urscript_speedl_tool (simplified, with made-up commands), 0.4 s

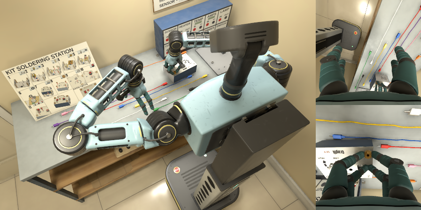R 38 874 800, -5 100 7, -86 0 -51, 12, tips 18 -15 130, 19 13 131, -19 5 130, -19 -6 130. L -125 748 506, 0 100 0, -72 0 69, 112, tips 19 66 131, 19 -66 131, -19 -66 131, -19 66 131. Base. Camera 963, -4 84 54, 100 5 0

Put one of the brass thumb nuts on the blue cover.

right: speedl(in_tool([0.014, -0.032, 0.000, 0.17, 0.00, 2.03]), a=5)
right: rq_move(255)
right: set_thumb([0.000, 0.000, 0.000])
right: set_index([0.000, 0.000, 0.000])
right: set_middle([0.000, 0.000, 0.000])
right: set_ring([0.000, 0.000, 0.000])
left: speedl(in_tool([0.000, 0.000, 0.000, 0.00, 0.00, 0.00]), a=5)
left: rq_move(0)
left: set_thumb([0.000, 0.000, 0.000])
left: set_index([0.000, 0.000, 0.000])
left: set_middle([0.000, 0.000, 0.000])
left: set_ring([0.000, 0.000, 0.000])
set_base([0.000, 0.000, 0.000])
